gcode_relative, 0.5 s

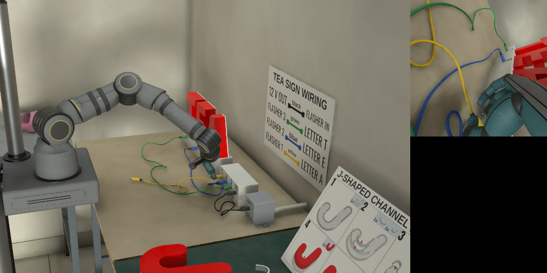R 569 -44 42, 34 -2 -94, 3 100 -1, 10, tips 14 23 91, 15 56 91, 5 36 62. Base. Camera -7 -1552 839, 32 87 -37, 94 -33 2

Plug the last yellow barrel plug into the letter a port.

G91 G1 X-55.2 Y20.8 Z32.1 A0.0 B0.3 C25.3 S9.2
M100 (thumb) 1.1 1.2 -0.4
